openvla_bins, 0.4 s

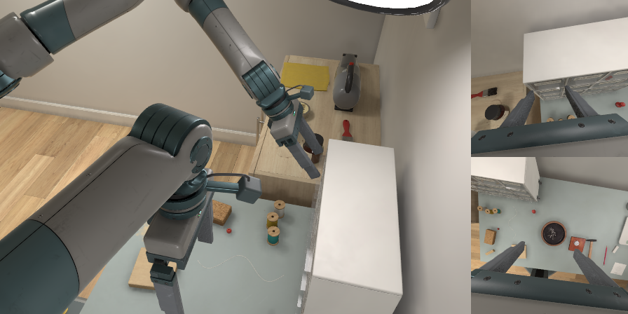R -66 174 600, 1 73 68, -24 66 -71, 128. L 202 10 1005, 56 69 45, -24 66 -71, 80. Camera 726, -1 -73 -68

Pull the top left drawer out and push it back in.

128 128 128 128 128 128 255 128 128 128 128 128 129 90
